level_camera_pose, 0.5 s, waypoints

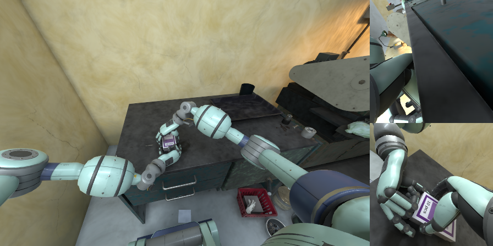R -82 492 430, 0 100 0, -98 0 -21, 66, tips 15 5 124, 23 86 125, 6 86 125, -10 42 56. L -75 513 412, -19 27 94, -98 0 -20, 59, tips 14 3 124, 15 -98 125, 6 -44 74, -10 -40 66. Camera 1201, 0 64 77, 100 0 0
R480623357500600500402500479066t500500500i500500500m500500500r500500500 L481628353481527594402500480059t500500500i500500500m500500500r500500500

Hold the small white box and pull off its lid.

R480623357500600500402500479051t500509500i500496500m500496500 L481629353481527594402500480036t500483500i500517500m500500501r500500501
